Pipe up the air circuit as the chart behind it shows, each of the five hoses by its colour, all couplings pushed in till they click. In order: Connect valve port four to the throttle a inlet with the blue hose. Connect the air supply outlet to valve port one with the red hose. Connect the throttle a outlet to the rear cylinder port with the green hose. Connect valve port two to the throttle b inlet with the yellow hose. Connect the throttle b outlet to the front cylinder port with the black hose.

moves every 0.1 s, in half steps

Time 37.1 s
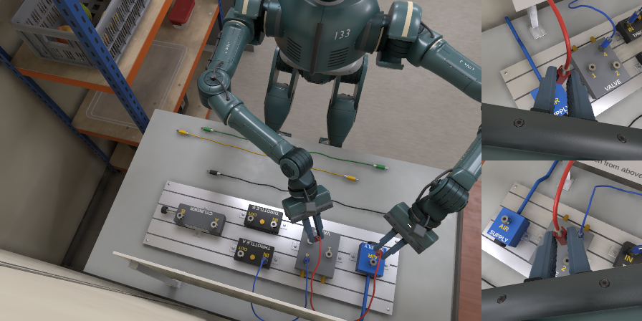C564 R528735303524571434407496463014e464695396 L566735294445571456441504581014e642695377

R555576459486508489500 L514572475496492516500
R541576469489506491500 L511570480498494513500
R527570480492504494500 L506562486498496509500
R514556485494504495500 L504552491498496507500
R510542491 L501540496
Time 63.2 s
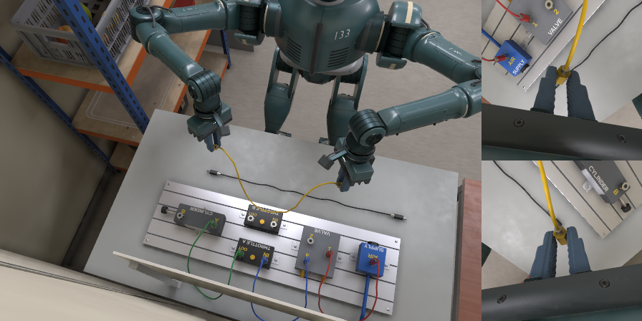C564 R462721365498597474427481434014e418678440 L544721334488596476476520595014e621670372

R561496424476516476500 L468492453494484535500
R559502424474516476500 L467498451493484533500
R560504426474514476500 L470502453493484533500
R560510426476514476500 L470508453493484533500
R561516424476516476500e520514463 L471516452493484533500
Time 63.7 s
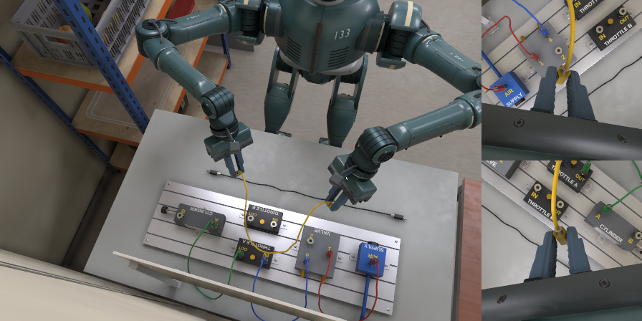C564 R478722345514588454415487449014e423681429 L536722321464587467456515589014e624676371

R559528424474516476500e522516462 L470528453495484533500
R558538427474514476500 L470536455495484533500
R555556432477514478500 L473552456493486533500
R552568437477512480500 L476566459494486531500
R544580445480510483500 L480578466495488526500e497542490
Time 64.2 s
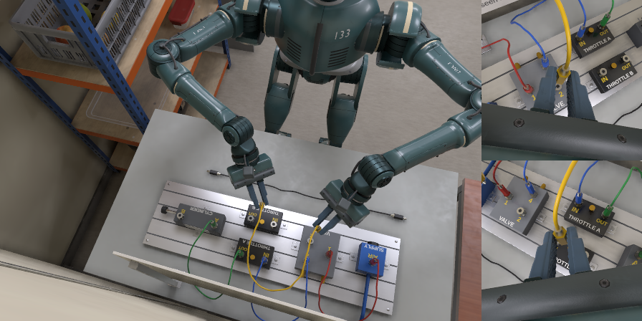C564 R493735326523572435407496462014e429689418 L529735309446572457442504581014e625687368

R533588457485510486500 L482584474495490520500
R523586470488508489500 L487582483496494514500
R517578480492504494500 L492574488499496511500
R509564489495502497500 L496558493500496506500
R505546494495502497500 L499544496499498504500
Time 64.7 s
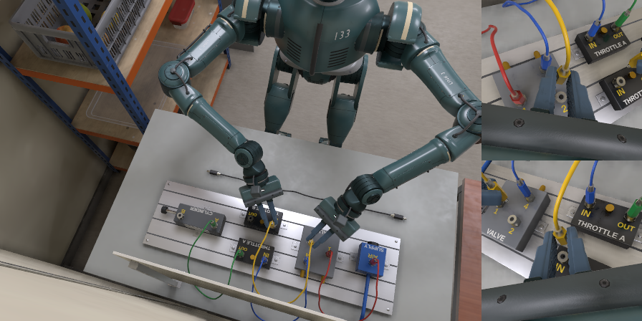C564 R498754319525565428405500468014e434703412 L526754305441565453437500578014e623698366

R501524498 L499524498
R502508499
hold
hold
R503502510e497494503 L503500510
R503504518 L504502520
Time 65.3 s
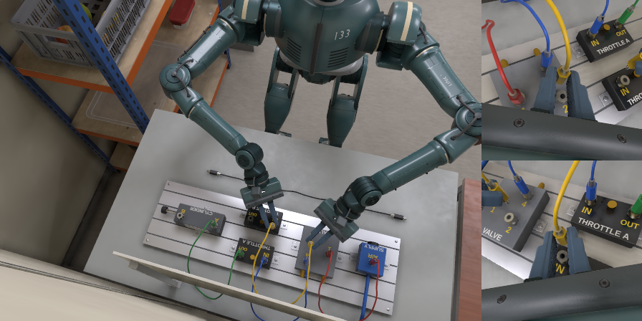C564 R498756320525564427405500468014e434706412 L526756306440565453437499578014e623700366

R504508522 L507506523
R505514517 L506510519
R503514510 L503512512
R501516504 L501514504
R498516501 L500516500
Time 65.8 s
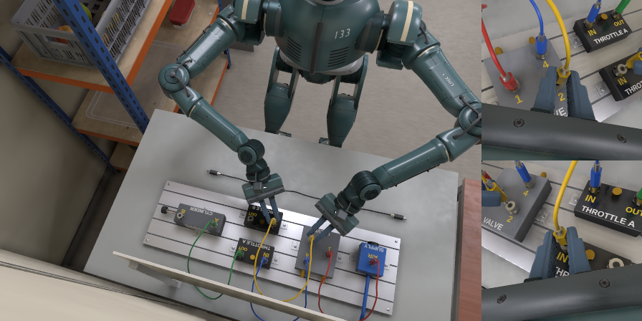C564 R499760323525564427405500468014e433708414 L528759310440565452437499578014e625702367

R500514500 L498516501
R501514502 L500514500
R501514502 L500512500
R501518502 L500518500
R499520502 L501520502
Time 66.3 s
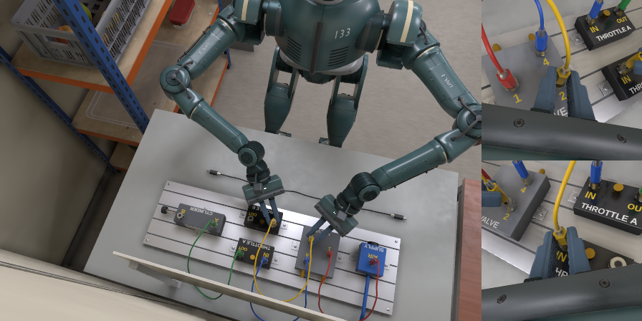C564 R499762323525563427405500468014e433711414 L528761310440564452437500578014e625704367

hold
R499516502
L500514500
hold
hold
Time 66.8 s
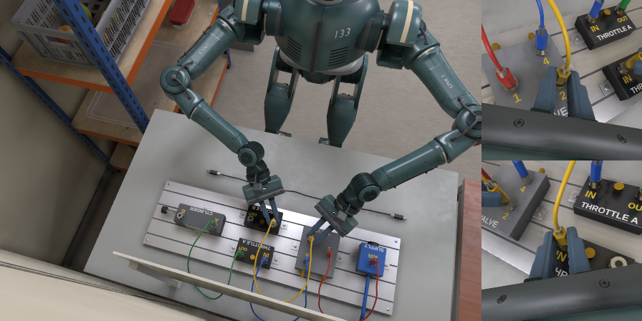C564 R499762323525562426405500468014e433711414 L528762310440563452437500578014e625705367

R499522502 L501520502
R499528504 L502526501e498504499
R499532504e503504497 L503532503e495506497
R497536505 L503538503e493510498
R498538507 L503540503
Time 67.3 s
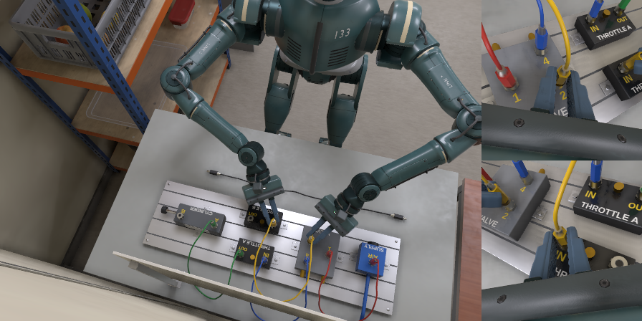C564 R499763324525561425405500468014e433712414 L528763310439562451437500578014e625706367

R498538507
R497526505 L503526503
R499518504 L502518501
R499510502 L502508501
R499502502 L500502500
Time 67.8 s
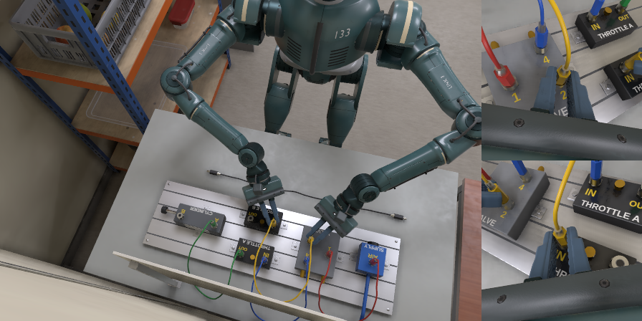C564 R499764323525562426405500468014e433712414 L528763310439563452437500578014e625706367

R499498502 L500498500
R499496502 L500496500
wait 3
R501498502500500500500
hold
hold
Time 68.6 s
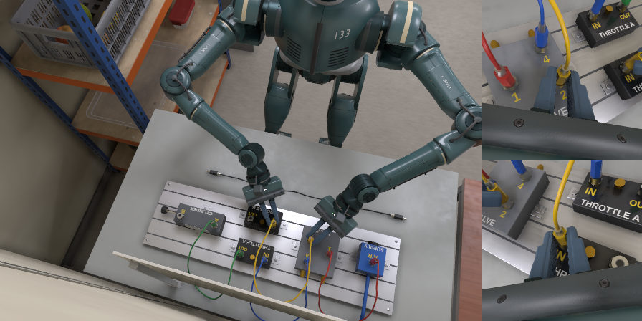C564 R499764323525564427405500468014e433711414 L527763310440565453437499578014e624704367

hold
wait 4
R500500500500500500516 L501496502498500501516
hold
hold
hold
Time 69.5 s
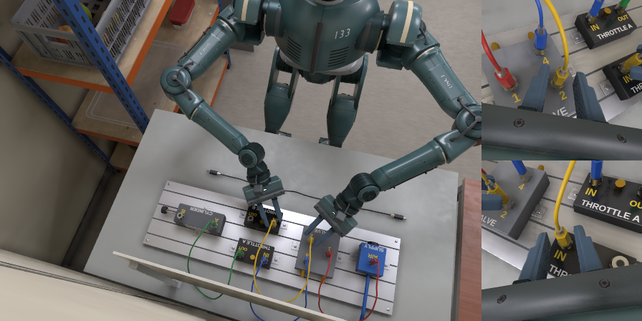C564 R499764323525564427405500468030e433711413 L527762310440564452437500578030e625704367

R497498505 L505502503
R491484519502498501500 L518488511501500498500
R483468536506496505500 L533472522502502493500
R476462553512492513500 L551464531504508484500
R467464560518488520500 L560464535505512476500
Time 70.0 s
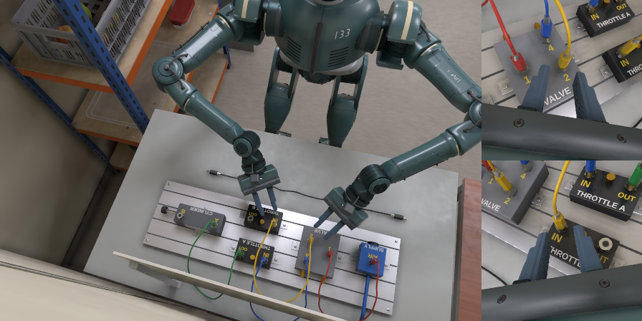C564 R495757332524570432407496464030e429705417 L536757315444570455440503580030e631699369

R466470554521486523500 L560472533506514469500
R466478547524486524500 L554480528507516467500
R470484540524484524500e498448509 L550486523507516467500
R471488536524484524500 L547490520507516467500
R472490531524484524500 L542492517506516465500
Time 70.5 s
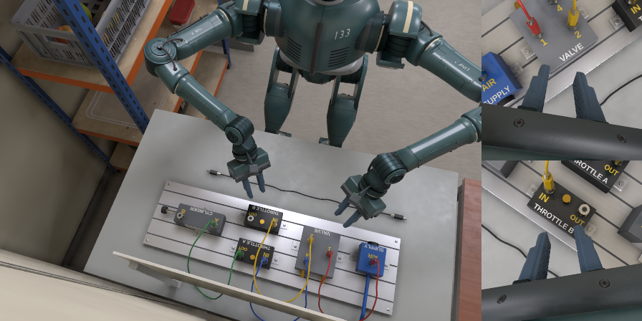C564 R487752344514586451415486450030e426691421 L550752322462586467455514588030e636690373

R473492529524484524500 L541494513506516465500e489470499
R473494529524484524500 L541496513507516467500
R473494529524484524500 L539496512507514467500
R472494527524484524500 L539496512507514467500
R472496525524486524500 L538496510507514467500
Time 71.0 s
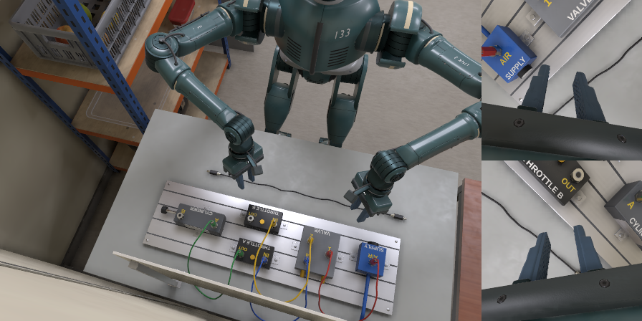C564 R479750351500596472427481434030e429684420 L560750325486596476473519594030e633684373

R474498524524486524500 L538500510507516467500
R474500524524484524500 L538500510507516467500
R471500523522484525500 L538502510505514467500
R471502523522484525500 L538504510505514467500
R471506523524486524500 L538506510507516467500
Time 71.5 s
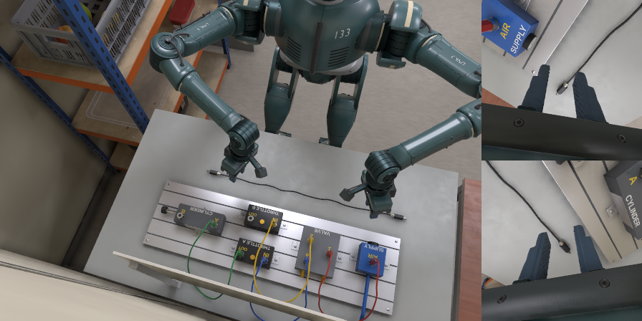C564 R472751358480598492442481420030e433681416 L570751328513598482493519598030e629681372

R474508524524486524500 L538508508507516467500
R472512525524484524500 L538512508507514467500
R471514523522484525500 L538516510505514467500e475490493
R471518523522484525500e524496483 L538520510505516467500
R471522523524484524500 L538522508507516467500
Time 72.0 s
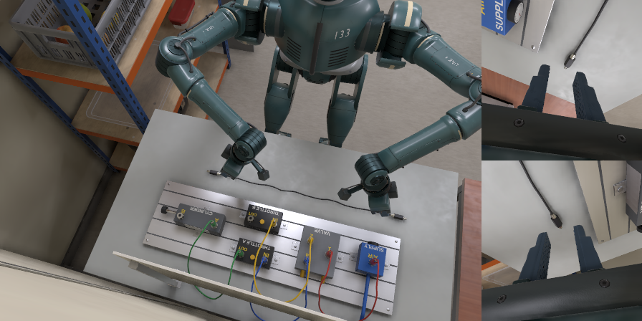C564 R465755364459591508458489410030e439680412 L581755330539591484512512598030e623679370

R473526522524484524500 L538528508507514467500
R473532520521486523500 L535534506506514469500e482522487
R476532519519488522500 L531534508505514474500e488530487
R482532516516488518500 L527534507506510477500e490532488
R485528513512492513500 L522528504503508482500e487520491
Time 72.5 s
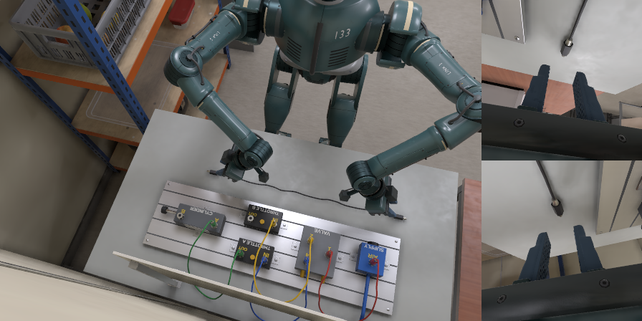C564 R459763369441579517471499404030e444684407 L589764332559579483525502597030e618684366

R488522510509494510500 L515522502502506487500
L507512502
R501504502
R500500500 L500500500
hold
R496502501 L502502499
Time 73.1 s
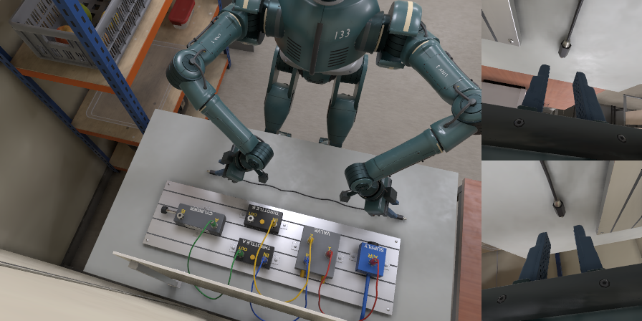C564 R457765370438576518472500404030e445686406 L591766332562577483527500596030e617686366

R487512504 L512510497
R477524507500498500500 L524522495e515522500
R473534508 L527532494e525538501
R475540507 L525540493
R482544503499500498500 L517542495
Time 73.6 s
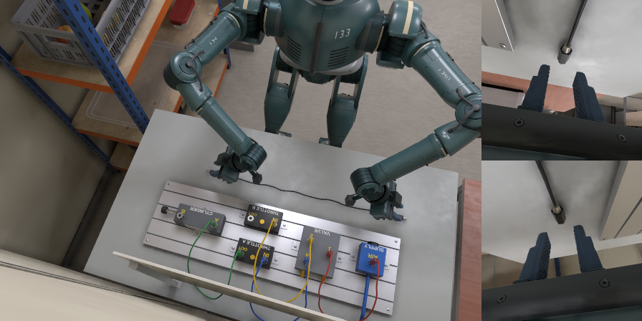C564 R453770371438576518473500404030e443689407 L595771331562577483527500596030e621692366

R490542503 L510540497e501528498
R496532501 L504532499e501532498
R500520500e498522499 L502522499e499526498
R500510500 L500510500e502516499
Le500504500
